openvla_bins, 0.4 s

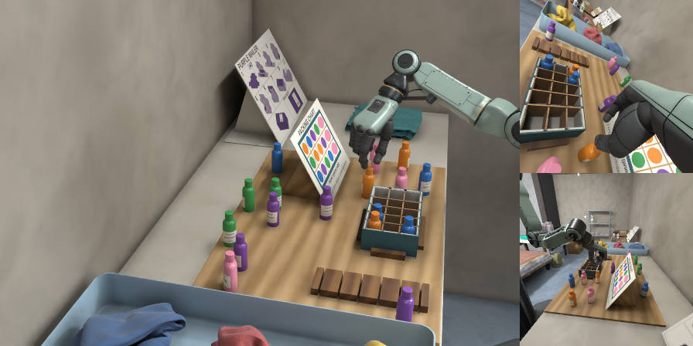R 289 -32 1734, -5 91 42, -76 24 -61, 15, tips 20 32 148, 21 80 150, 8 52 90, -13 48 80. Base. Camera 908, 0 -89 -46

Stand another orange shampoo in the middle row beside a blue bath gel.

129 123 147 129 125 125 35 128 128 128 128 128 128 128 128 128 128 128 128 128 128 128
